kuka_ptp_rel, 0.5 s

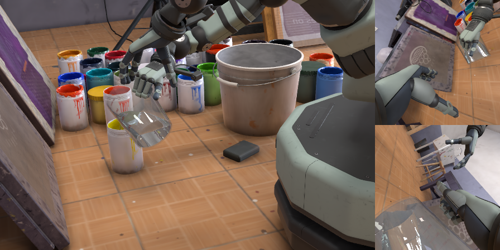R joints 93 7 31 51 -44 -32 -79, 599 55 238, 23 50 -83, -13 87 48, 0, tips 56 80 66, 19 38 54, 4 37 50, -11 36 44. L joints 151 34 37 126 47 4 -10, 479 195 365, 0 0 -100, -100 0 0, 81, tips 13 10 103, 18 -89 104, 3 -89 105, -11 -90 102. Torso joints 54. Camera -35 1045 710, 42 -81 -41, -90 -44 -4

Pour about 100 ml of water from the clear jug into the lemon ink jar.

R: PTP_REL {A1 6.19, A2 -3.53, A3 -9.10, A4 13.05, A5 1.61, A6 15.28, A7 -12.13}
